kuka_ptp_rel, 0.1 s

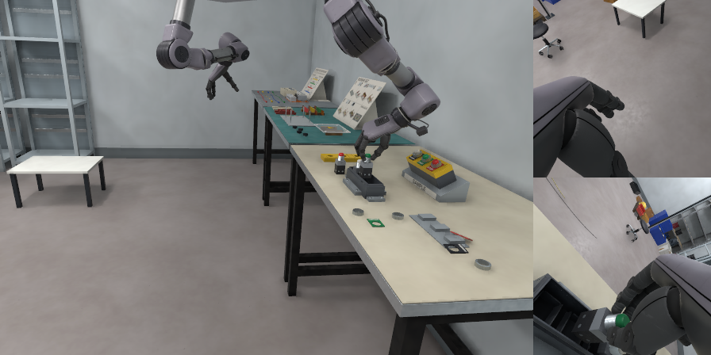R joints -20 44 89 85 -90 -152, 208 -414 910, 23 30 -93, -73 68 4, 14, tips 15 32 124, 22 61 125, 5 61 126, -12 42 56, -28 39 51. L joints -27 -4 126 -30 -96 123, 251 345 1023, 40 -8 -92, 49 -82 28, 96, tips 15 12 123, 26 -105 124, 5 -106 125, -16 -106 122, -40 -102 103. Torso joints 679. Base. Camera -789 -935 1211, 68 65 -34, 70 -71 4

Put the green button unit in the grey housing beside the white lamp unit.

R: PTP_REL {A1 0.40, A2 -0.50, A3 -0.74, A4 -0.51, A5 -0.21, A6 -0.48}
R: GRIP(0.0)
